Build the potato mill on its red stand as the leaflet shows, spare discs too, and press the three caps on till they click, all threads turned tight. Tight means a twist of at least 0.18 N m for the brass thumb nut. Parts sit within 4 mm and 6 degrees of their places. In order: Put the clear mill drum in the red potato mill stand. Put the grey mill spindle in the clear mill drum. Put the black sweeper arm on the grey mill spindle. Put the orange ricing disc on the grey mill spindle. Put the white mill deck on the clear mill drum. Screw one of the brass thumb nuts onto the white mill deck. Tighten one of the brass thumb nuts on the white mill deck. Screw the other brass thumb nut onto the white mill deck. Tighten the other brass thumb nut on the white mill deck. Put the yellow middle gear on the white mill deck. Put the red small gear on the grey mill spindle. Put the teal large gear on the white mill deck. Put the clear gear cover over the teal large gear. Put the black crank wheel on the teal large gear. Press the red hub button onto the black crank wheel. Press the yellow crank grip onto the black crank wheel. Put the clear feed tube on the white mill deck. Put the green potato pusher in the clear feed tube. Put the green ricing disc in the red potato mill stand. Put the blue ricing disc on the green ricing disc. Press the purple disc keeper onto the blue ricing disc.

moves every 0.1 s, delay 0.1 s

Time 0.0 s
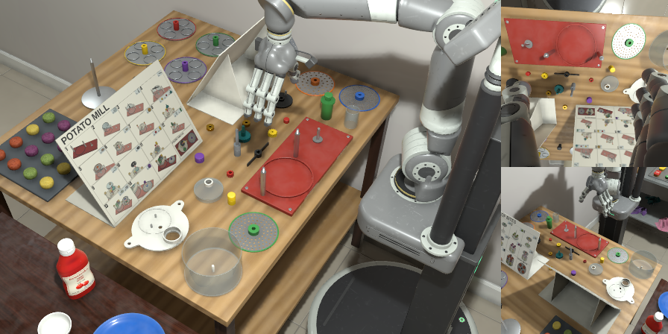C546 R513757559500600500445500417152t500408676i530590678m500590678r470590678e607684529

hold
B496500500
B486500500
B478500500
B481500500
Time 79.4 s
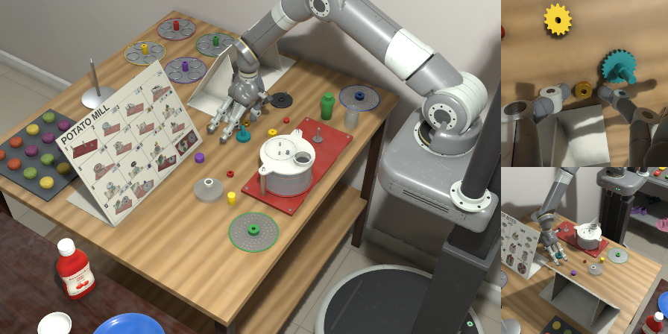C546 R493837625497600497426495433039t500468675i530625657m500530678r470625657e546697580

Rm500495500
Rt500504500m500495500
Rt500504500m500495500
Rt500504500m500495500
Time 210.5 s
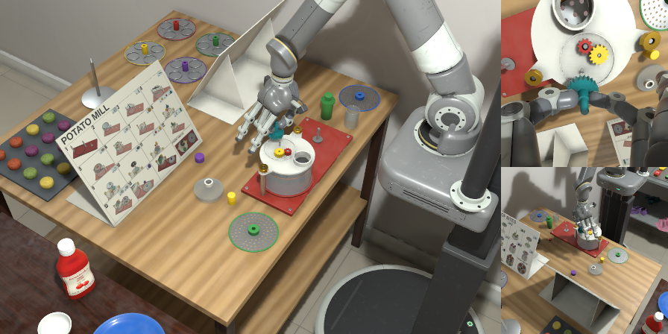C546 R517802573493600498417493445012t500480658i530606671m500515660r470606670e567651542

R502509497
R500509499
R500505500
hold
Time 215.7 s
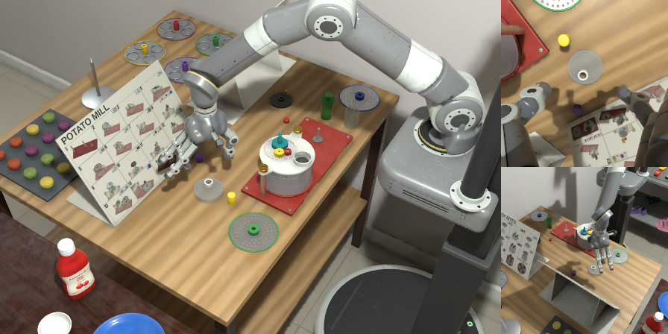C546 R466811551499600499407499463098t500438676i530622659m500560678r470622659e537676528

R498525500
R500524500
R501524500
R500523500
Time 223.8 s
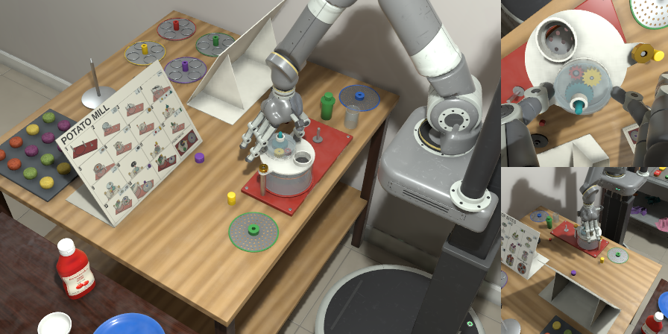C546 R518807567498600499409498459082t500444676i530610669m500549678r470601674e562654539

R500506500
hold
R501500500
hold
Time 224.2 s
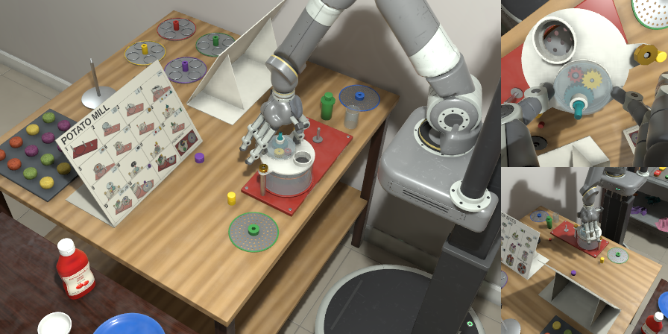C546 R518809567498600499409498459082t500444676i530610669m500549678r470601674e561655539

Rt500504500i500501499m500494500
Rt500501500i500501500m500498500
Rt500499500m500501500
Rt500498500i500501499m500502500
Rt500496500m500503500
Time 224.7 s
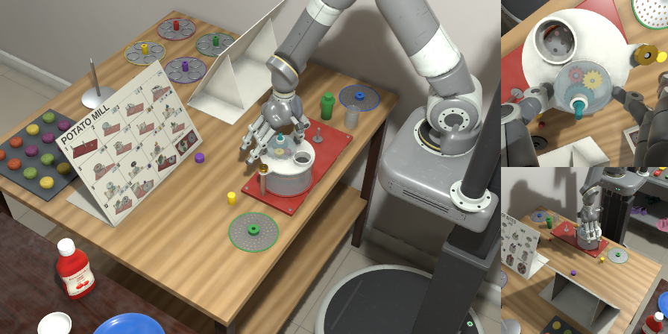C546 R518809567498600499409498459086t500442676i530610669m500551678r470601674e561655539

Rt500495500m500504500
Rt500493500i500507495m500509500r500512493
Rt500497500i500511492r500516490
Ri500512491m500505500r500516489
Ri500508493r500513490
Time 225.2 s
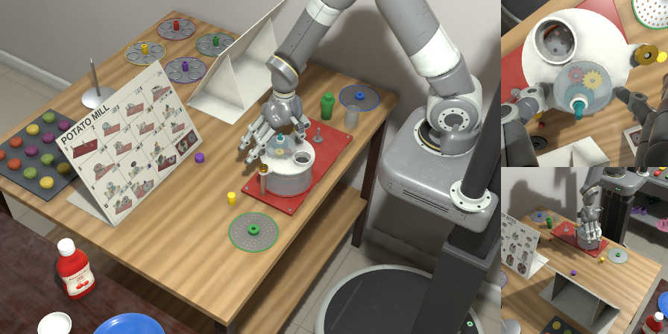C546 R518809567498600499409498459099t500437676i530618663m500559678r470613667e561655539

R500499500i500505496r500509493
R500491500i500504496r500506495
R500484500
R500482500i500502498
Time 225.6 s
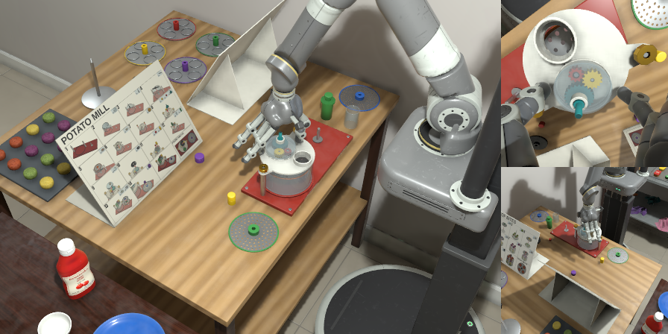C546 R518806568498600499409498459099t500438676i530623658m500560678r470623658e564653538

R500484500r500501499
R500490500
hold
hold
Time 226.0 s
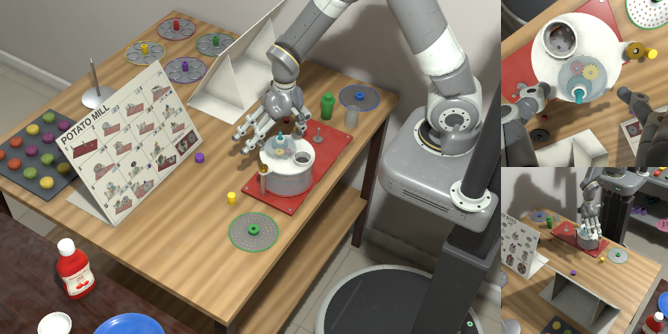C546 R518800567498600499409498459099t500438676i530625657m500560678r470624657e567650537

hold
R500497510500510500500t500508500m500492500
R501495520500521500500t500512500m500488500e498501500
R502497526499527501500m500488500e494503501
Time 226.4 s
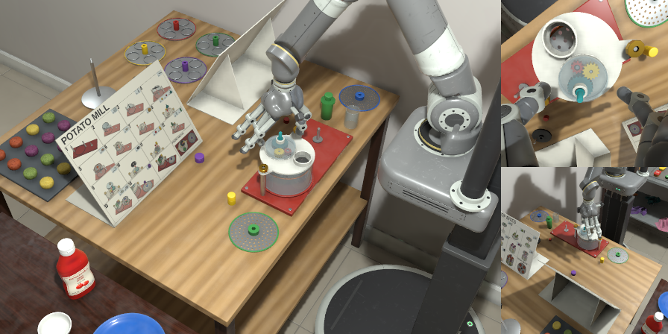C546 R518800570498600500405498470092t500441676i530625657m500556678r470624657e566651537

R502501529500531501500t500507500m500488493e491506503
R502503529500532500500t500505499m500488487
R501502530500532500500t500509491m500488484
R502502530500532500500t500511486m500489489
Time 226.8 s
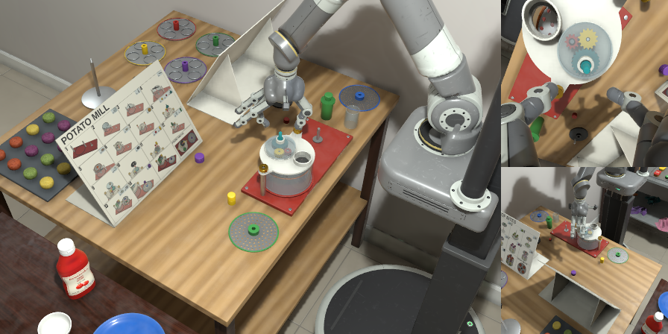C546 R519800583498600500402498517065t500450675i530625657m500539669r470624657e562654539

R502502530501532501500t500512484m500490494
R502503529501532501500t500511489m500490498
R501503529500532500500m500494499
R501503529500532500500t500505498m500495500
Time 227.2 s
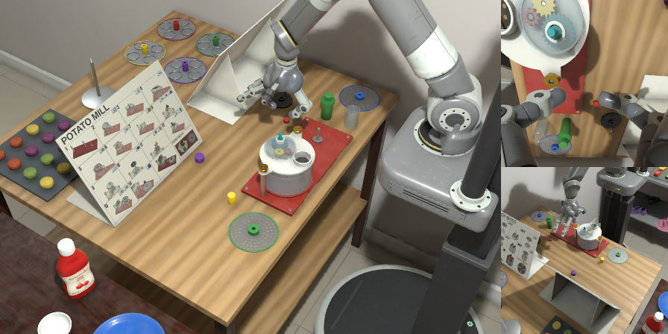C546 R520801596497600502423497563037t500466659i530625657m500526660r470624657e556658541

R502503529501532500500t500504500m500497500e483514501
R502502529501532500500t500505501e483516501
R501502529501532501500t500503500m500499499e484516503
R502503530501532501500t500504499i500496503m500497498r500496503
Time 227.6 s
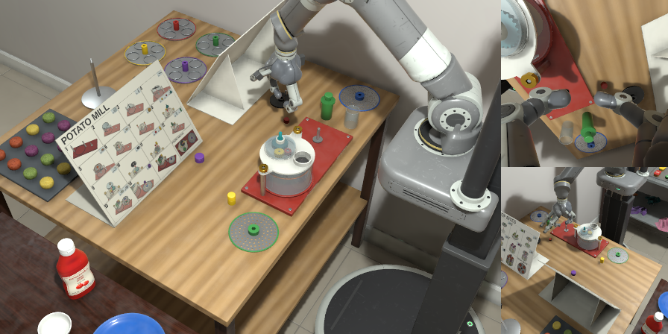C546 R521802610499600503464497593028t500471658i530625657m500523660r470624657e549665543

R502503530501532500500t500499500i500500501m500499500r500501500
R502502530501532500500t500501500i500498501m500497500r500499501
R501502530501532500500t500503501i500502498m500501501r500502498
R502503530501532500500t500502500i500501500m500499500r500500501
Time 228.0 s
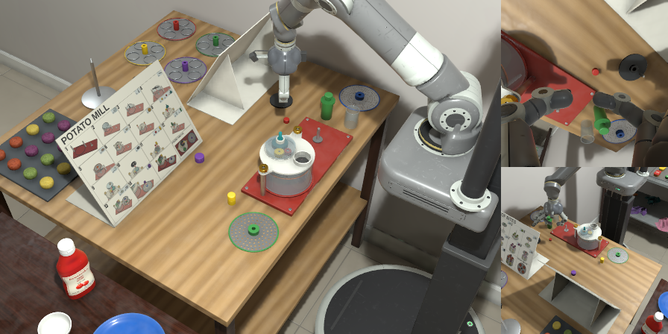C546 R522803623501600504514496599025t500472658i530622659m500521659r470624658e541675546

R502503530501532500500t500503500i500502498m500502500r500501499
R501502529501532500500t500501500
R501503529501532500500
R502504529500532500500
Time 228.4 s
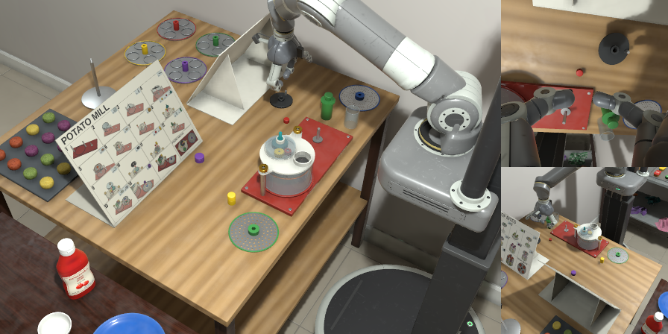C546 R523804636503600504561495579024t500475658i530624657m500522660r470624657e535686552

R502505529500532500500i500501500
R502509529501532500500i500500501e491532516
R501514526501529500500i500500501e492533517
R501521521501519501500
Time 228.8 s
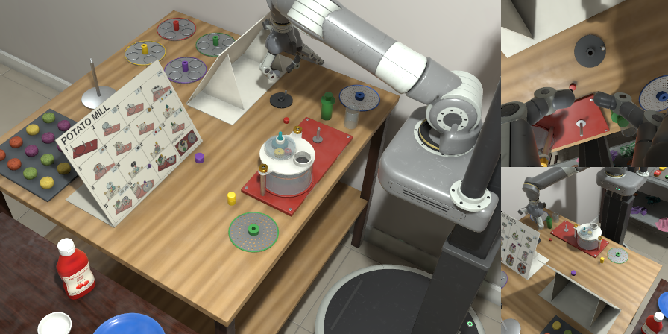C546 R524808649506600502591494540024t500475658i530625656m500522660r470624657e532700560

R501527517501508501500
R501529510i500501499
R500528504501500500500
R500527501
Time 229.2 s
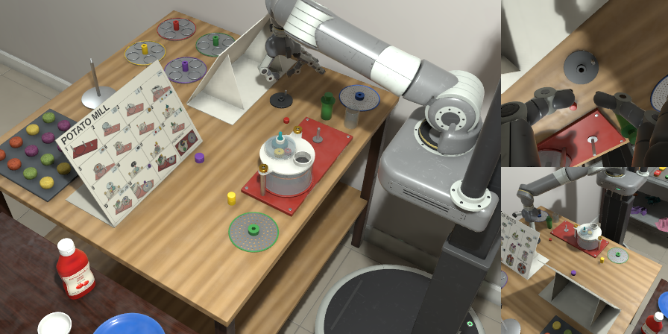C546 R524820656506600501596494528024t500475658i530623658m500522660r470624657e531710566

R500526501
R500525500
R500522500
R500512499
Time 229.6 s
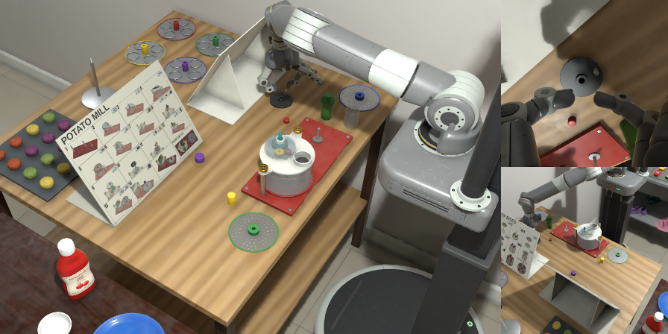C546 R524831656506600501596494528024t500475658i530623658m500522660r470624657e531717568

hold
hold
R500500500
R500502500
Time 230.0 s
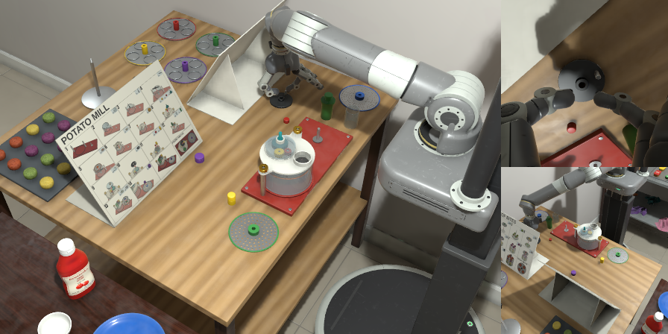C546 R524833656506600502596494528024t500475658i530623658m500522660r470624657e531717568

R499507501
R499513502
R500515502
R501513501
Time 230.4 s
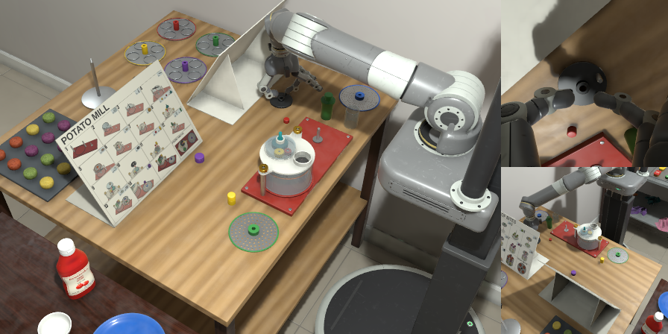C546 R524837656506600502596494528024t500475658i530623658m500522660r470624657e531720570

R500507500
hold
hold
hold
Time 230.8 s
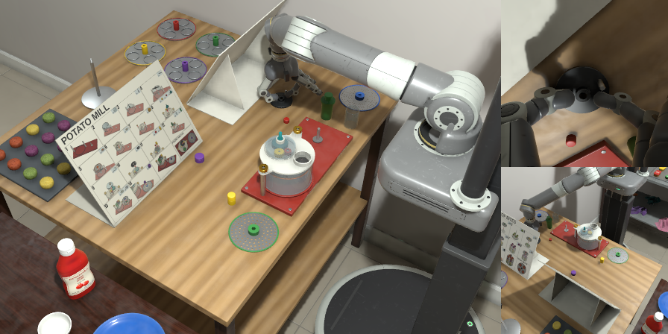C546 R524840656506600502596494528024t500475658i530623658m500522660r470624657e531722570

Rt500505500m500496501
hold
Rt500505500m500495500
Rt500504500m500495500
Rt500503500m500495500
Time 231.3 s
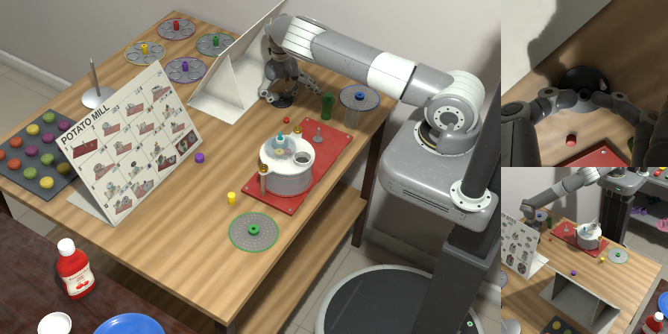C546 R524840656506600502596494528015t500480658i530623658m500518660r470624657e531722570

Rt500499499m500499499
Rt500501498i500499500m500495497r500498502
Ri500498502r500496504
Rt500504498i500497502m500494497r500494505
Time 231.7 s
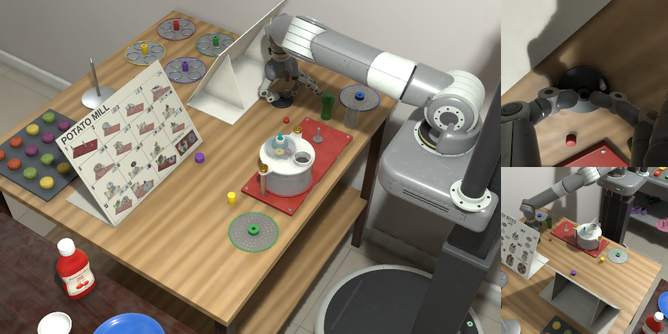C546 R524840656506600502596494528014t500479658i530620661m500517660r470623658e531722570

Ri500499501m500493497r500492506
R500497500t500505498i500498501r500493505
R500493500i500499500m500492496r500492505e499498498
R500489500t500506498i500499501m500491496r500494504e499496498
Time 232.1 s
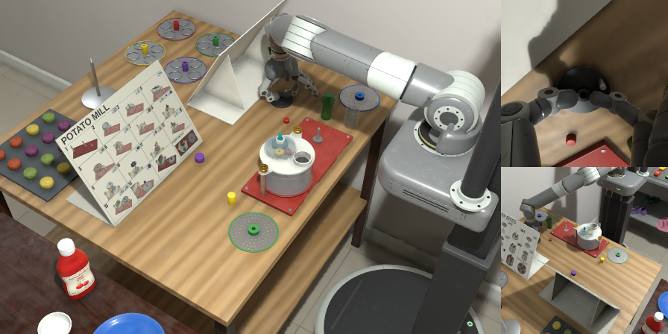C546 R524839656506600502596494528014t500479658i530616664m500517660r470614665e531721570

R500488500t500506497i500493505m500490495r500494504e500493499
R501491500e500495499
R501496500499500500500t500507496i500497502m500488494r500495503
Rt500508496i500504497r500495503
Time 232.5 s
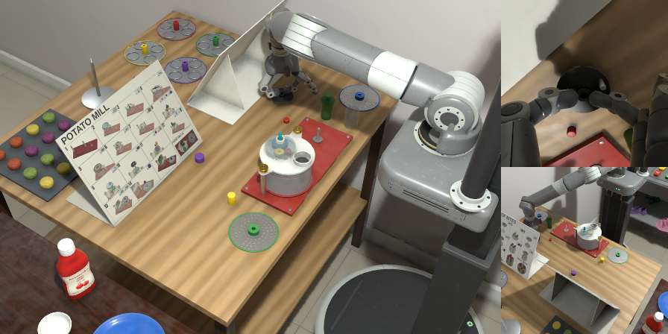C546 R524835656505600501596494528014t500479658i530606671m500517660r470608669e531719569

Ri500506496m500487493r500494504
hold
R500493497t500509495i500502498m500485492r500495503
R500481493
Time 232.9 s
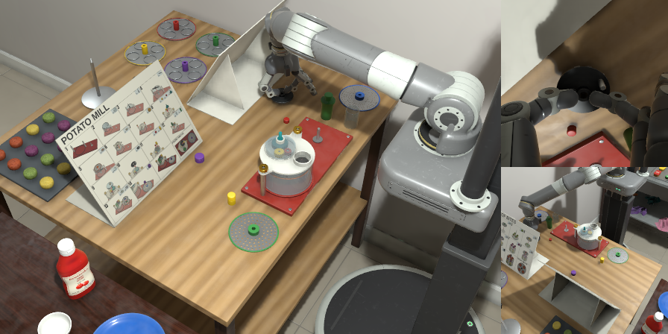C546 R524834656505600501596495528014t500479658i530610669m500517660r470602673e531718569

R499473482t500510494i500499500m500484491r500495502
R498474466
R498476456500500500500i500503498r500496502
R498477453
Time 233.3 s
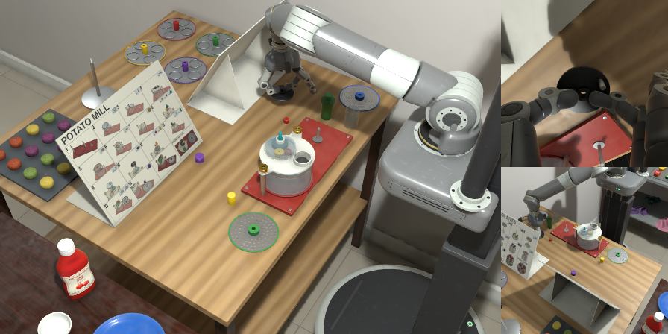C546 R523823643504600502596495528014t500479658i530603673m500517660r470597675e529705556

R498477453e497473456
R497478453e499475456
R497478452499499499500e503474457
R498477453e507474457
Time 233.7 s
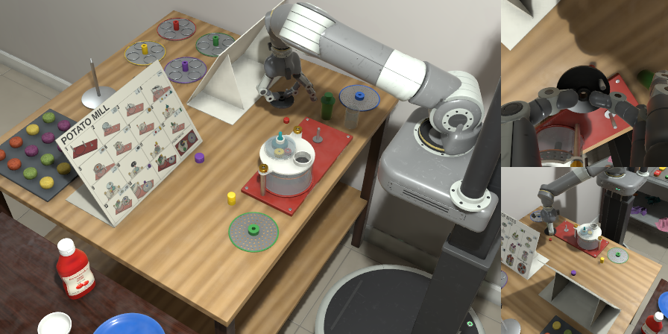C546 R522812622504600502596496529014t500479658i530604673m500517660r470595676e528692536

R498477453e510475457
R498478453499500500500e512477457
R498478453e515478458
R497477453
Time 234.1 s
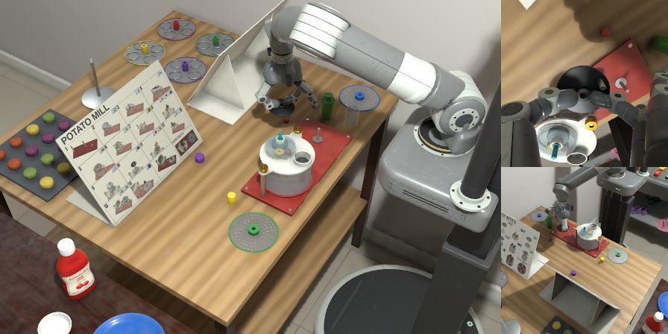C546 R520802601503600502596496529014t500479658i530604673m500517660r470595676e534681517

R497477453
R498477453
R498480455500499500500
R497485458
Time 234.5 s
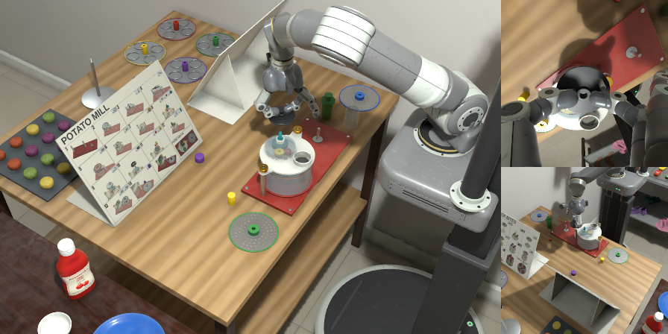C546 R519792580503600502596497529014t500479658i530604673m500517660r470595676e544672498

R498495469
R499509485
R499516497
R500514501
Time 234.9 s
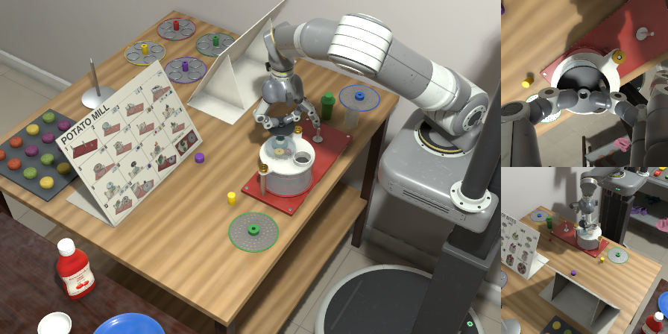C546 R518794571503600502595496530014t500479658i530604673m500517660r470595676e547672492

R500508500
hold
hold
R500502502
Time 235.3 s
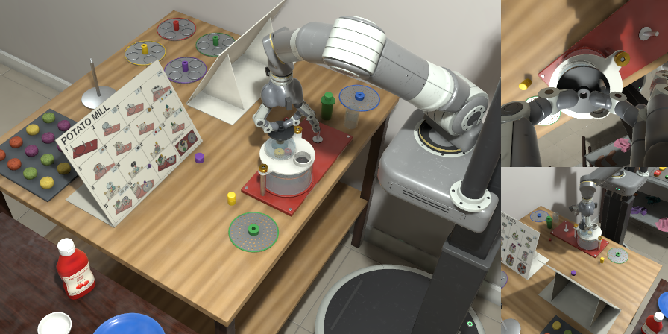C546 R518797571503600502595496530014t500479658i530604673m500517660r470595676e546673493

R500505502499500501500
R499506501
R500505500
R500503500
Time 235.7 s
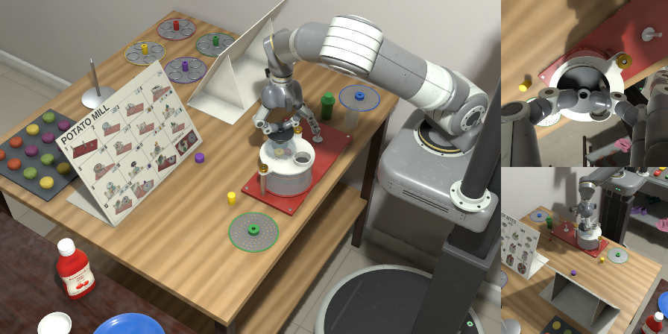C546 R518799572503600501595497530014t500479658i530604673m500517660r470595676e544674494

hold
hold
hold
R501508500
R500515500
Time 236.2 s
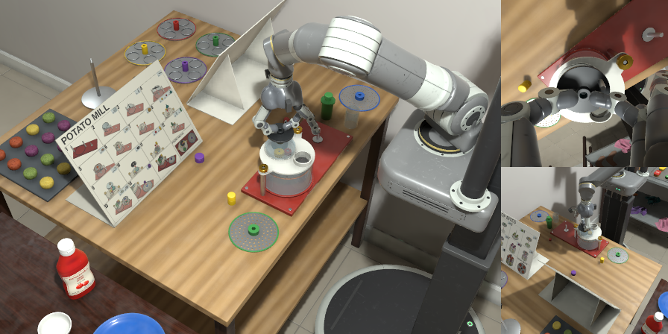C546 R518800572502600501595497530014t500479658i530605673m500517660r470595676e543675495

R500511500
R500503500
hold
hold
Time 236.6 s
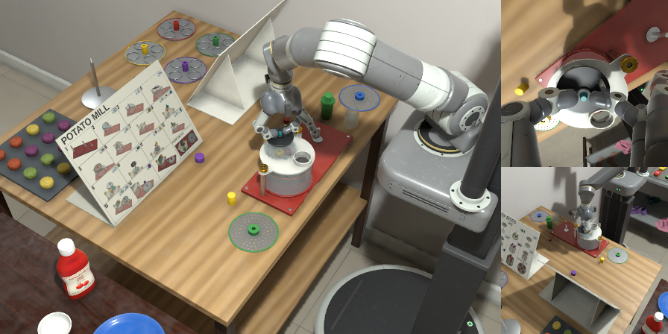C546 R518804572503600501595497530014t500479658i530605672m500517660r470595676e542676495

hold
Rt500508496i500502498m500488494r500499500
Rt500503499i500501499m500496498r500499500
Rt500499500i500501500m500501500r500501500
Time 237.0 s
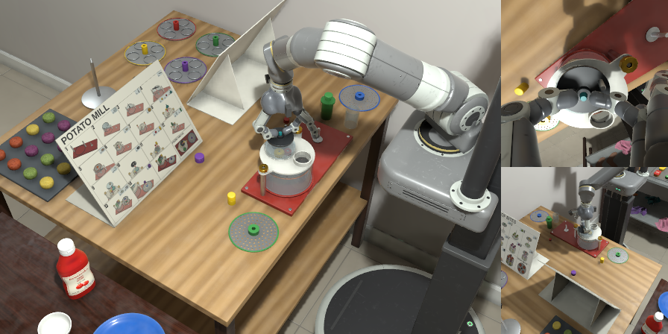C546 R518804572503600501595497530014t500479658i530603673m500517660r470595676e542676495

Rt500498500m500502500r500501500
Rt500496500m500504500
Rt500496500i500507495m500506500r500508496
Ri500513491r500517490
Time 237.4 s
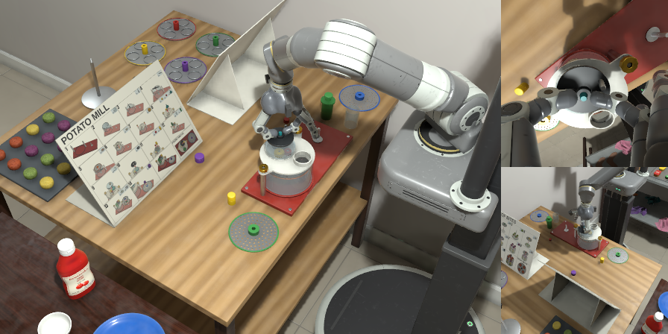C546 R518804572503600501595497530019t500477658i530604672m500519660r470596676e542676495

Ri500513490r500522486
Ri500513490m500501500
Ri500509492r500513491
R500499500i500507495r500508494
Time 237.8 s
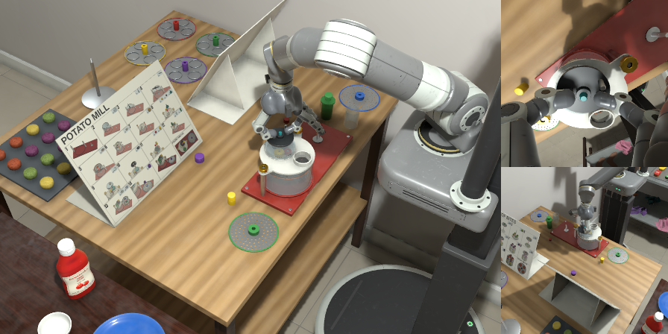C546 R518804572503600501595497530024t500475658i530619661m500523660r470617663e542676495

R500494500
R500489500i500502498r500502498
R500488500
R500489500r500501499
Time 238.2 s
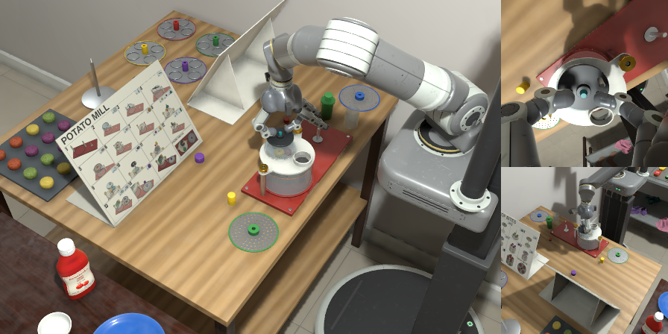C546 R518800572502600501595497530025t500475658i530624657m500523660r470624658e544674495

hold
hold
R500500501
hold
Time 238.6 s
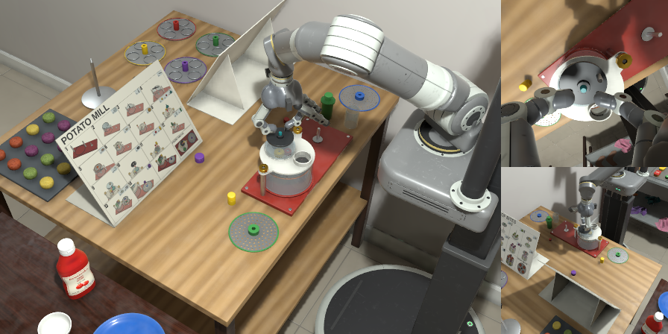C546 R518798572502600501595497530025t500475658i530624657m500523660r470625657e545673494

hold
hold
R501492508501499500500t500497500m500504500
R503486518501497500500e500495509
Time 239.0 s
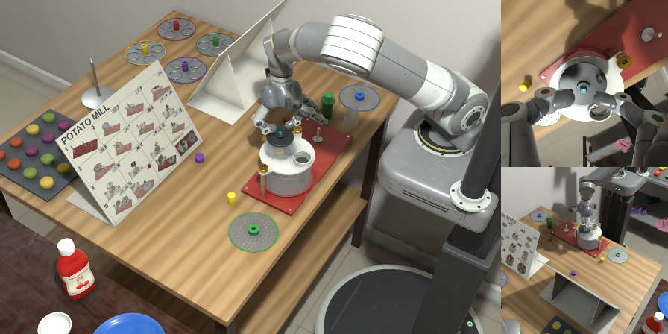C546 R518797573503600502595497530026t500474658i530624657m500524660r470625657e545673495

R505497531500492500500t500497500e491500525
R506513543500488499500
R506520549500487499500
R507519549500487499500
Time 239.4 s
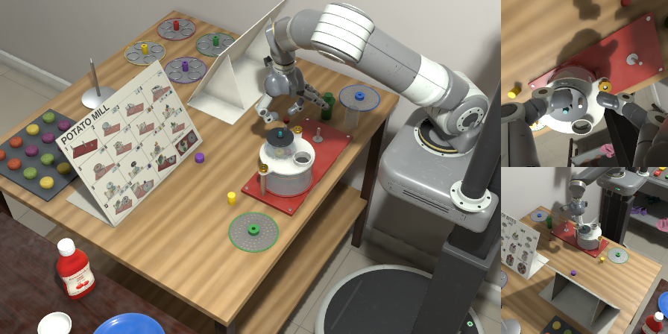C546 R521800591503600502589496545032t500472658i530624657m500527660r470625657e539675510

R508518549500487500500
R508519549501487500500
R507519549501487500500
R506519547501487500500
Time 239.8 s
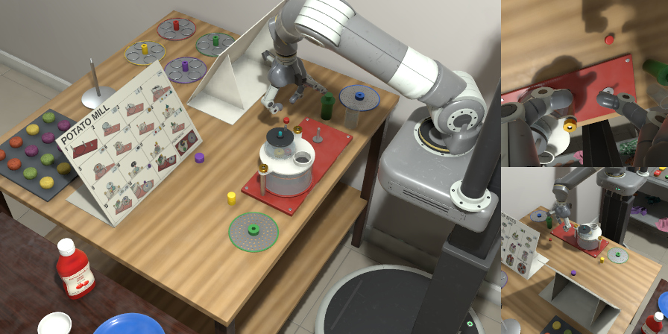C546 R525809613504600502578495563032t500472658i530624657m500527660r470625657e534681532

R506523542501488500500
R505527534501490500500e493523532
R503529523
R502530513502499501500
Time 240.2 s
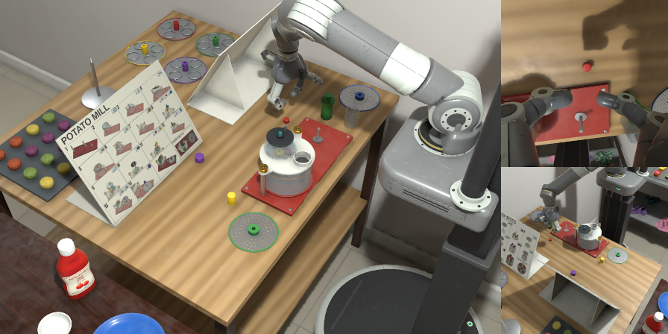C546 R527820628505600503568495573032t500472658i530624657m500527660r470625657e531691548

R501529506
R500527502
R499525500
R500522500
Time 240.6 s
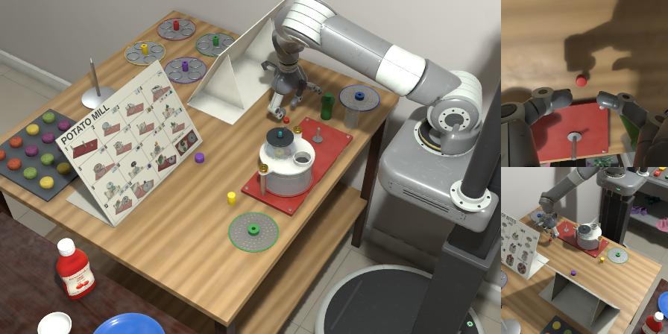C546 R527833630504600504568494573032t500472658i530624657m500527660r470625657e529699552

R500513499
R500504499500500500500
hold
hold
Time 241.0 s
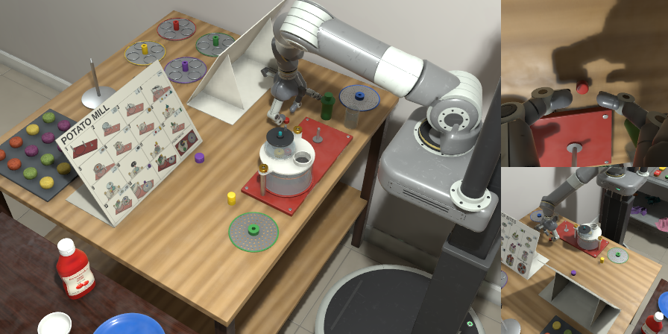C546 R527836629504600504568494573032t500472658i530624657m500527660r470625657e529701553

R500506501
R500513501
R500514501
R499512500
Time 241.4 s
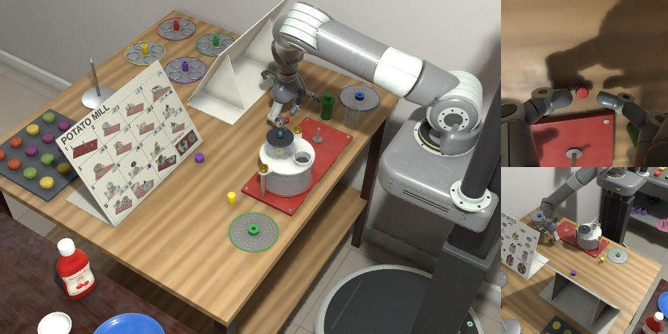C546 R527841630504600504568494573032t500472658i530624657m500527660r470625657e528704555

R500507500
hold
hold
Rt500505500m500495500
Rt500506500
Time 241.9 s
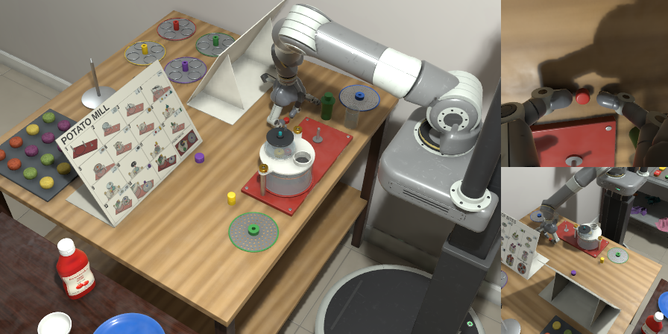C546 R527842630504600504568494573032t500472658i530624657m500527660r470625657e528705555

Rm500495500
Rm500495500
Rt500502501m500495500
Rt500502500m500495500
